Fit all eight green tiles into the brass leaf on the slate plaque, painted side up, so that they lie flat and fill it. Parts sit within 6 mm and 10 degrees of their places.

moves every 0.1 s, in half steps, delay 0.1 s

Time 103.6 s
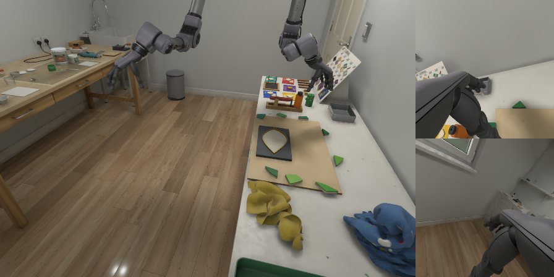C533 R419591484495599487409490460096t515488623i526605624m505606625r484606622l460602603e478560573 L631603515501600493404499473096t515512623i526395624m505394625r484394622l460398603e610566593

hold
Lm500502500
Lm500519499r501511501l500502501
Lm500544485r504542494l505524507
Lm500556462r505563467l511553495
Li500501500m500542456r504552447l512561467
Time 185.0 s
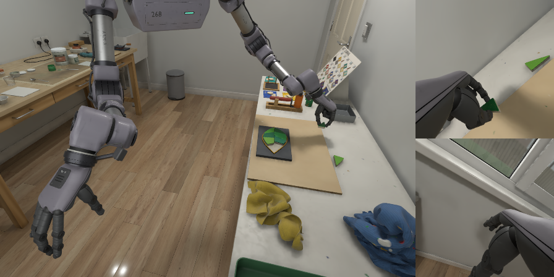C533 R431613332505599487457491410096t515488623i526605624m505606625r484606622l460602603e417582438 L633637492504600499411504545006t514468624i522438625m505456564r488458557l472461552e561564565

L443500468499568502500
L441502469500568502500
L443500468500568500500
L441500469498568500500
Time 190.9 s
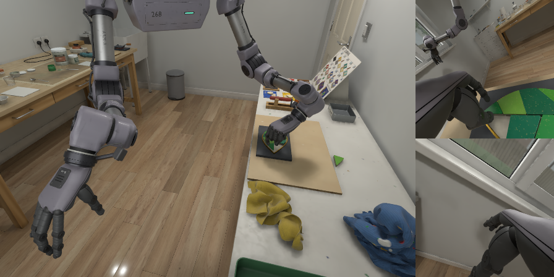C533 R431613332505599487457490410096t515488623i526605624m505606625r484606622l460602603e417582438 L571642460486599497595514528010t515471625i522436626m505456566r488458558l473461554e554581526

Lm500500506r500501506l500501504
Ll500501503
Lm500501503r500501503
Lr500500502l500500501
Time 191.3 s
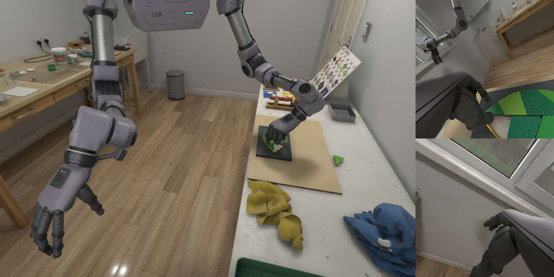C533 R431613332505599487457490410096t515488623i526605624m505606625r484606622l460602603e417582438 L571642460486599497595514528010t515471625i522436626m505456573r489460565l473463559e554580526

Lm500500501
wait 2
L504496499500496500500t500503500i500497500
L510490498500490500500t500506500i500494500
L524482496500476498500t501507500i501493500
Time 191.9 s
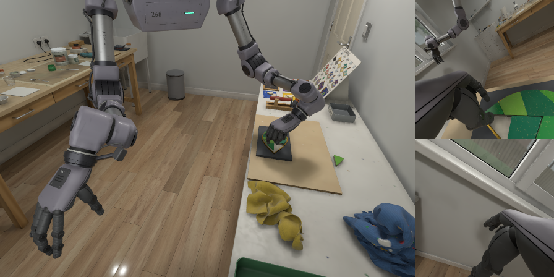C533 R431613332505599487457490410096t515488623i526605624m505606625r484606622l460602603e417582438 L572641460486599497594514531014t515474625i522433626m505457574r489460566l473462559e555580527

L539478493500460498500t500505500
L551482492501446498500
L557490488501438498500
L559494488500434498500
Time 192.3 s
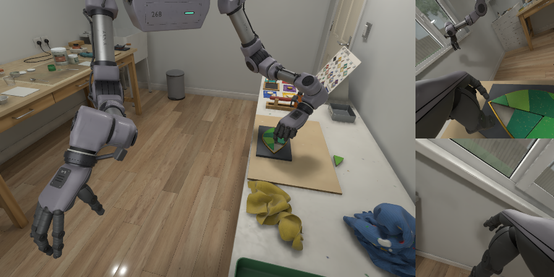C533 R431613332505599487457491410096t515488623i526605624m505606625r484606622l460602603e417582438 L582637458490599494577512562021t515479625i523428626m505456574r489460566l473462559e560576536

L559498488500432498500
L561500487501432498500
L558500486501434498500
L560500485501434498500
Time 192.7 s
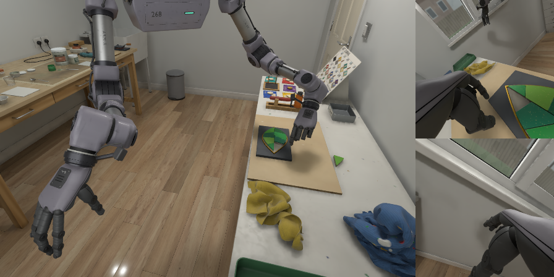C533 R431613332505599487457491410096t515488623i526605624m505606625r484606622l460602603e417582438 L595637455494599491539510592021t515479625i523428626m505456574r489460566l473462559e562573544

L559502488501434498500
L560502485503432497500
L560500485503432497500
L562500485503432497500
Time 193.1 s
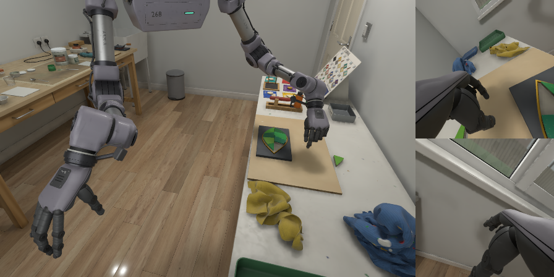C533 R431613332505599487457490410096t515488623i526605624m505606625r484606622l460602603e417582438 L608637453499600492491508599021t515479625i523428626m505457574r489460566l473462559e559575543

L560500485504434499500
L560502484504432499500
L562502483504432499500
L562502485504432499500
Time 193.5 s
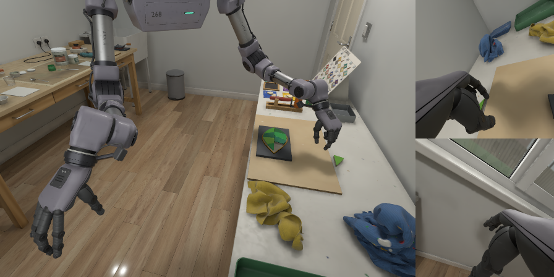C533 R431613332505599487457490410096t515488623i526605624m505606625r484606622l460602603e417582438 L620637450501600495446505584021t515479625i523428626m505456574r489460566l473462559e555579534

L562502485504432499500
L558512486504436499500
L552524485502440500500
L540532488502454500500
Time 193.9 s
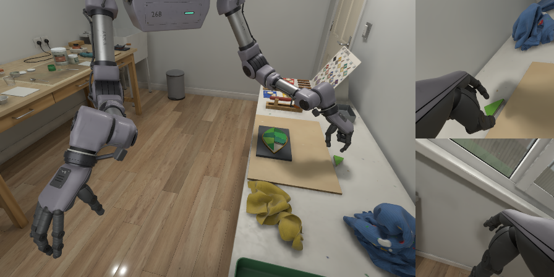C533 R431613332505599487457490410096t515488623i526605624m505606625r484606622l460602603e417582438 L633639447502600497414503551021t515479625i523428626m505456574r489460566l473462559e554580519

L527536492502468500500
L514530497
L504516499502494500500
L500506500
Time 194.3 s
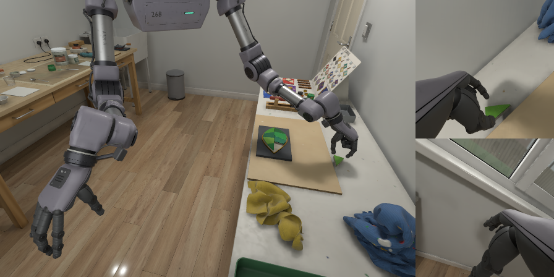C533 R431613332505599487457490410096t515488623i526605624m505606625r484606622l460602603e417582438 L637645446502600499407503538021t515479625i523428626m505456574r489460566l473462559e555579510

hold
hold
hold
L499508502
L497516503
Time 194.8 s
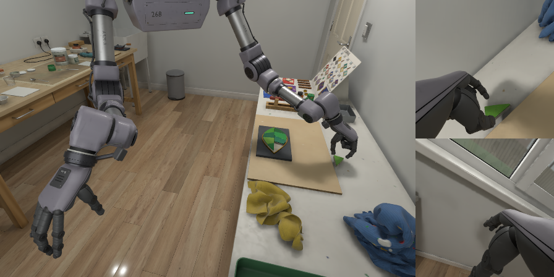C533 R431613332505599487457490410096t515488623i526605624m505606625r484606622l460602603e417582438 L637646446502600499407503537021t515479625i523428626m505456574r489460566l473462559e554579510

L497520503
L500518500
L503514497
L505510497
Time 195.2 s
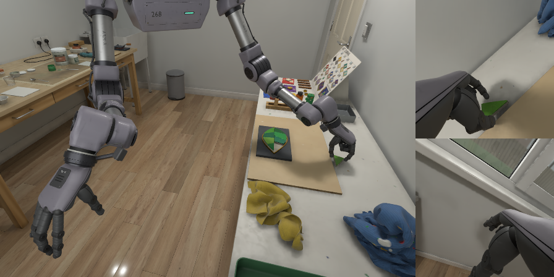C533 R431613332505599487457490410096t515488623i526605624m505606625r484606622l460602603e417582438 L637649446502600499407502537021t515479625i523428626m505456574r489460566l473462559e554579508

L505506497
L507504496
L509504496
L511504495t501497499
